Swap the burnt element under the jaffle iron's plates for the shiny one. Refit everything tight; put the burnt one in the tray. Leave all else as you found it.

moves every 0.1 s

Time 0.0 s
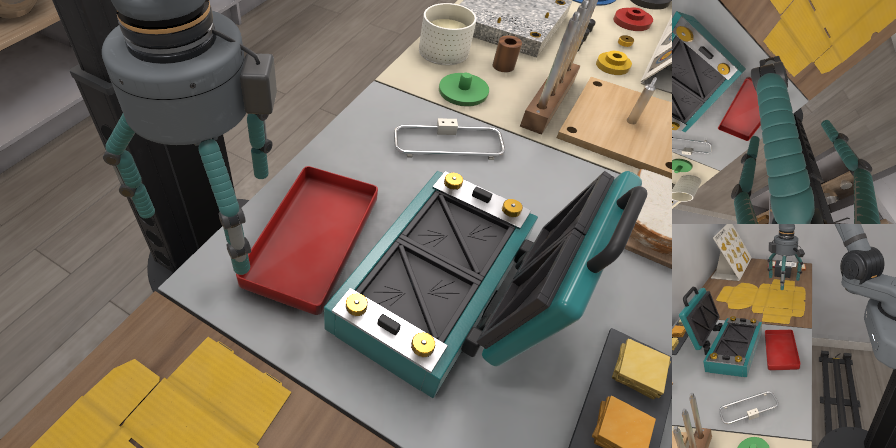C550 R466602338500600500444500417128e459494385

hold
R500500501
R502500503 B500497500
R503500505 B500494500
R504500506 B500492500
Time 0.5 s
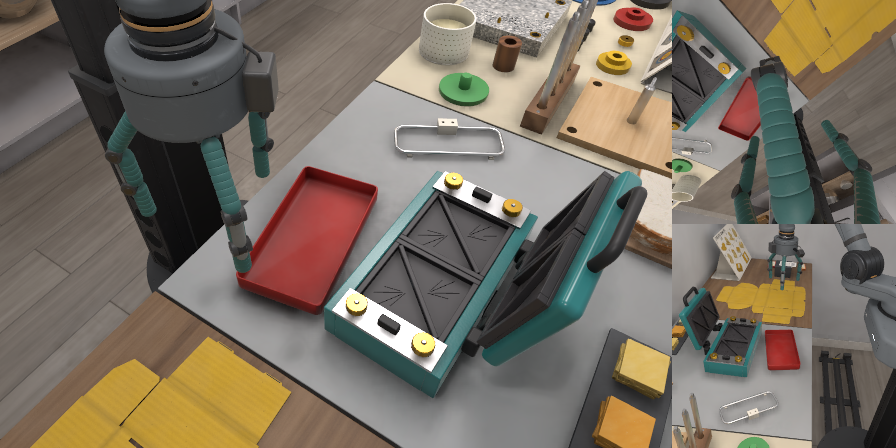C550 R466602338500600500444500417128e459494385

R505500508 B500490500
R507500511 B500488500
R508500511 B500486500
R507500512 B500485500
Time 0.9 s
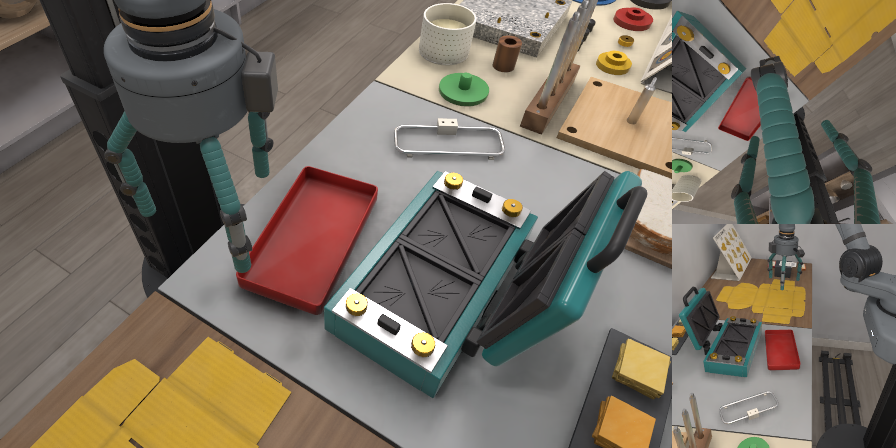C550 R466602338500600500444500417128e458492384

R507500512 B500485500
R508500512 B500485500
R508500512 B500486500
R507500511 B500487500
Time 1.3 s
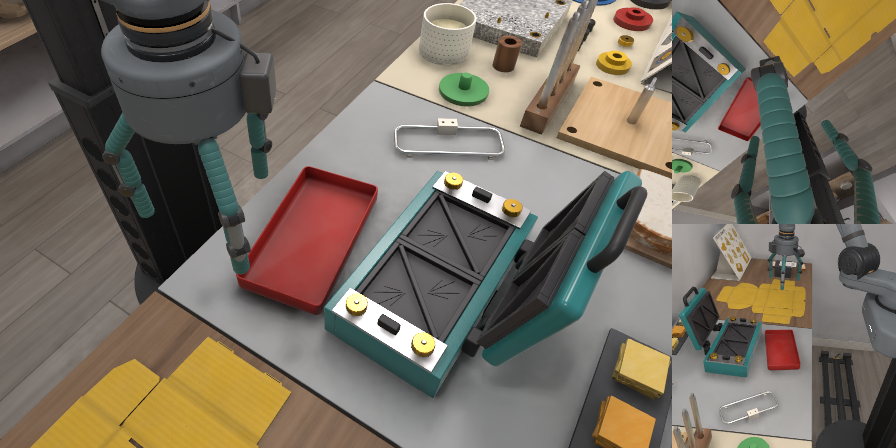C550 R466602338500600500444500417128e457490382

R506500510 B500489500
R505500508 B500491500
R504500506 B500493500
R503500504 B500495500
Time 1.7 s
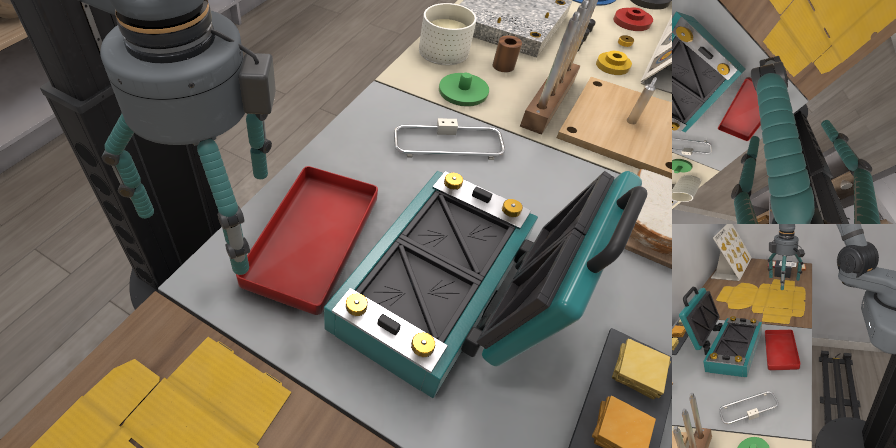C550 R466602337500600500444500417128e456489381

hold
R500500501
hold
hold
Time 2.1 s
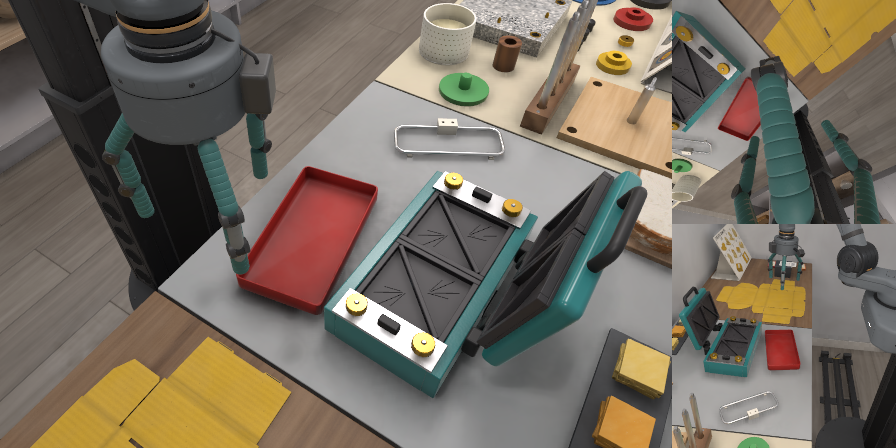C550 R466602338500600500444500417128e456489381

hold
hold
hold
R500499500e499502502
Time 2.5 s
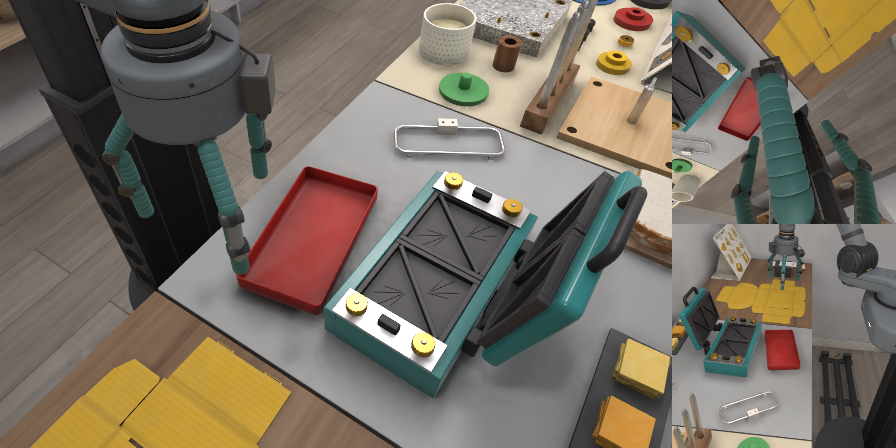C550 R466602338500600500444500417128e456489381

Re499505505
Re498507507
Re497509508
Re497511508
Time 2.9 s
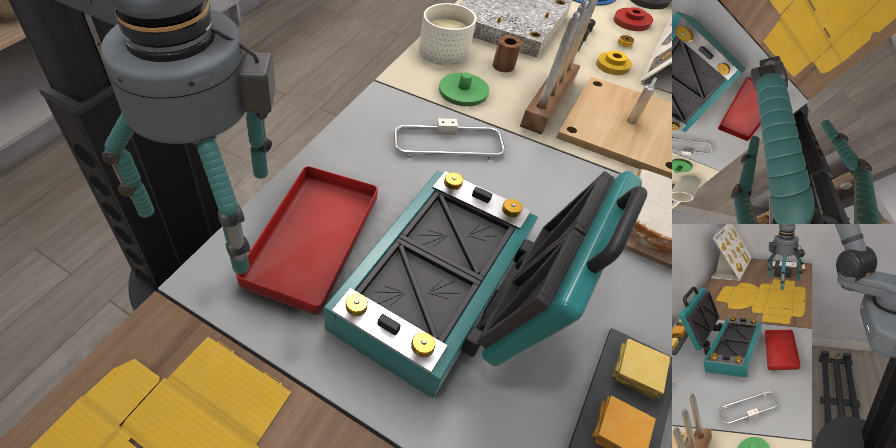C550 R466602338500600500444500417128e455492383

R500499500e497513509
Re497514509
Re497515508
Re497514506
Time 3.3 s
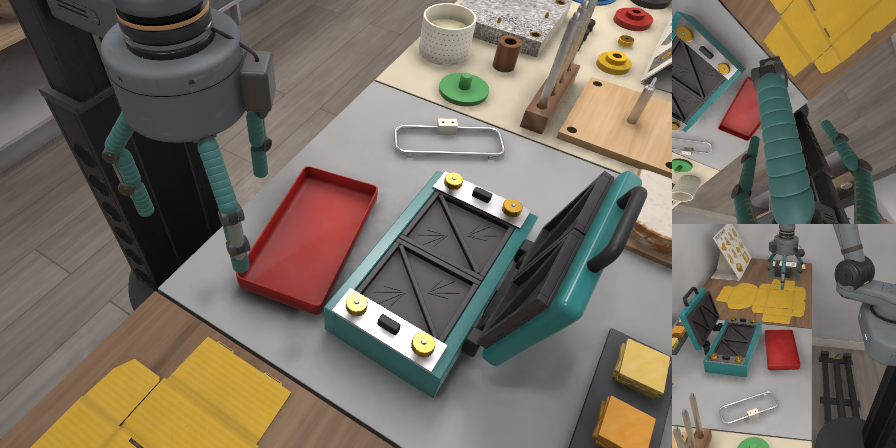C550 R466602338500600500444500417128e454498387

R500501500e498513505
Re498510504
R500501500e499508502
hold
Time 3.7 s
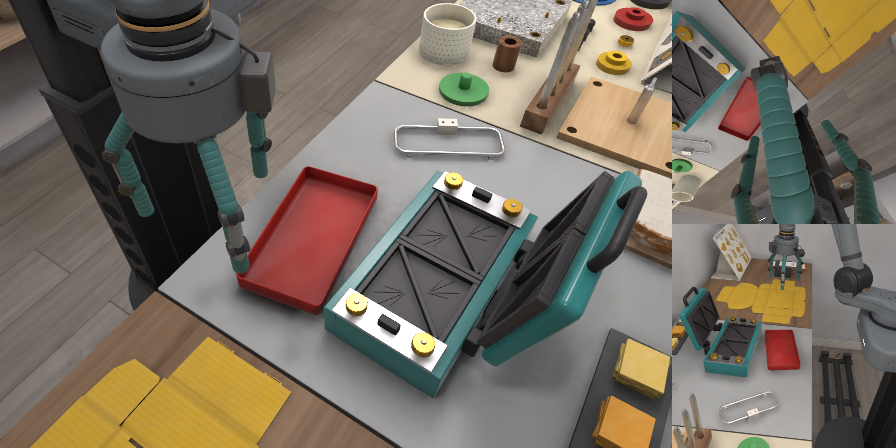C550 R466602338500600500444500417128e453503389

hold
hold
hold
hold
R507506500500516500491
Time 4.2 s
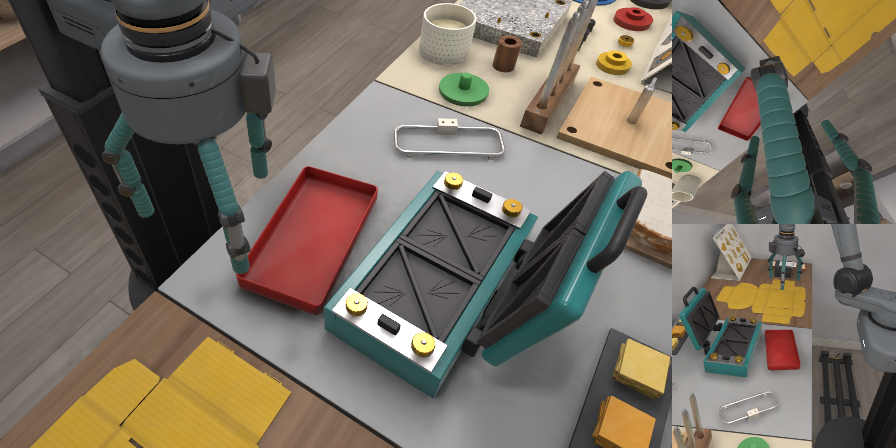C550 R466602338500600500444500417128e453503389

R514512500500533500481
R518515500500541500500
R518515500500544500477
R517515500499545500500
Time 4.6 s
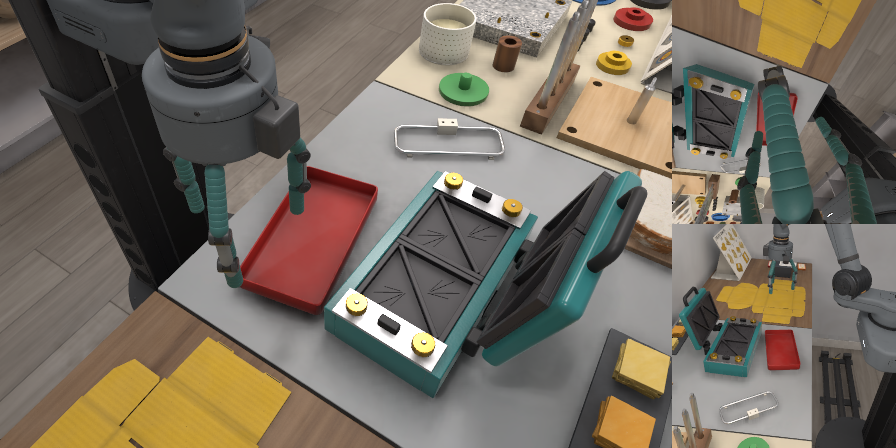C550 R472608338500600501408500460106e459506387

R517515500499544500483
R518515500500544500500
R519515500500544500483
R518515500499544500500
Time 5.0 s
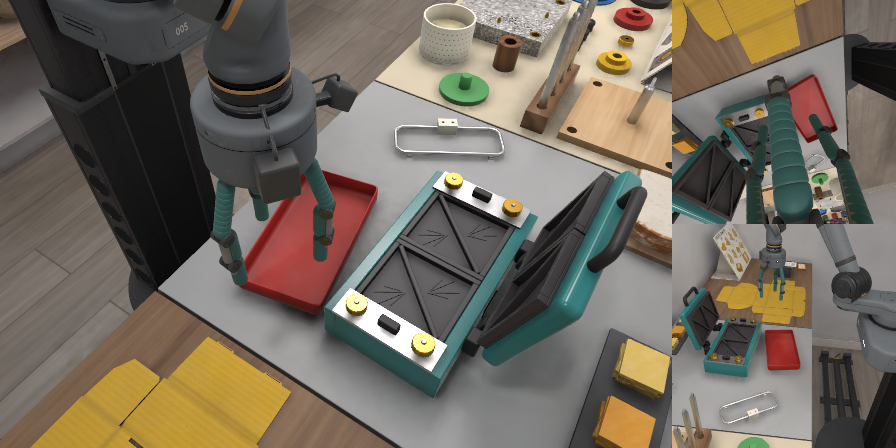C550 R480614337500600501403499526084e466510385

R518515500499544500486
R518515501500544500500
R518515500500544500484
R518515500499545500500
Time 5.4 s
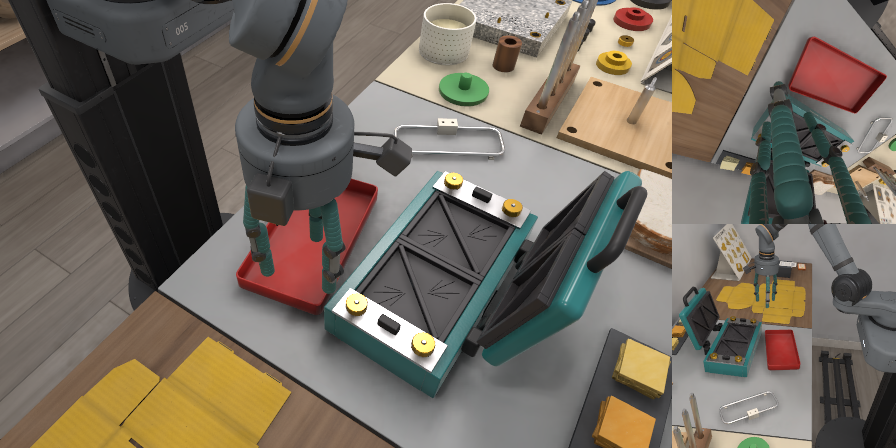C550 R488621337500600501440499580066e472515384

R518515500499545500484
R517515501499544500500
R517515500499544500484
R518515500500544500500
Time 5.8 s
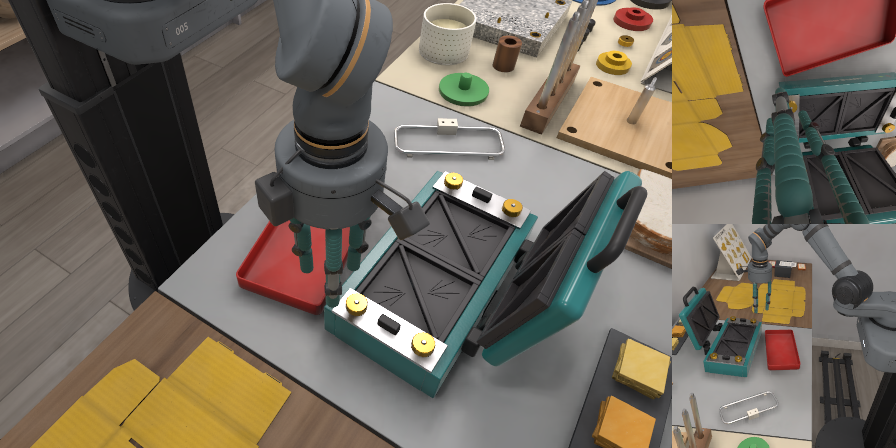C550 R496628337500600500503500600046e478521383

R518515500500544500487
R515516500500543500500
R512515500499539500500
R506509500499525500500
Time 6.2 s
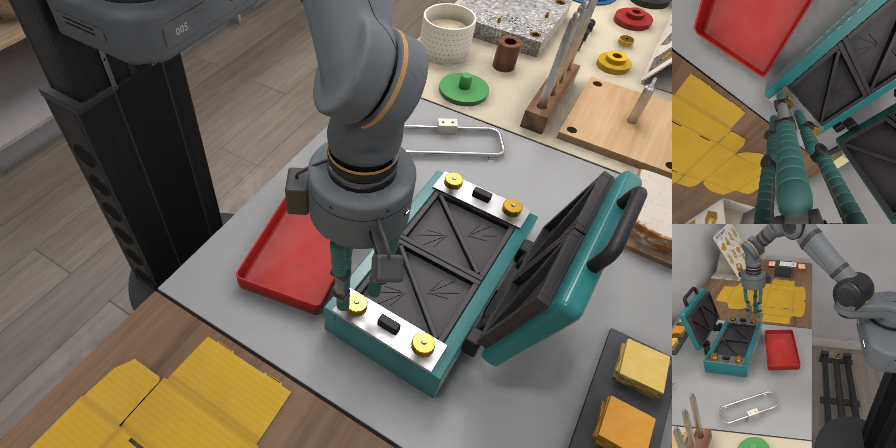C550 R502634337499600500562500579033e483528382

hold
R500500499
R500500500
R500501500
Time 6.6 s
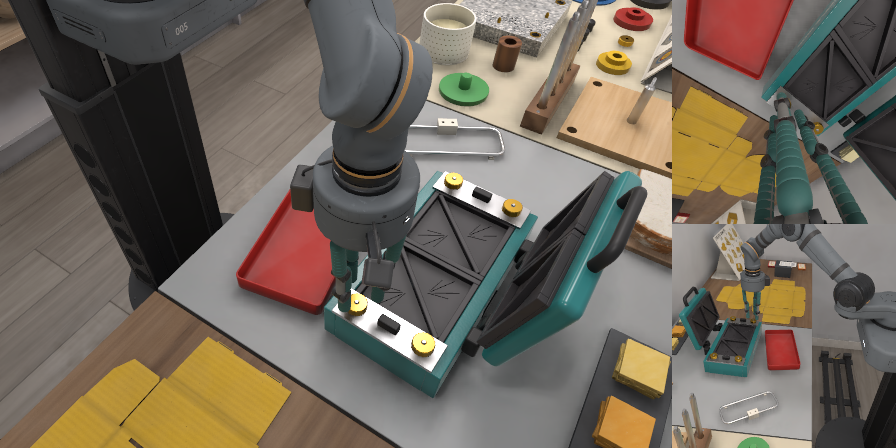C550 R503635337500600500568500574033e484529382

R500507500
R500513499
R500515499
R500514499500500499486
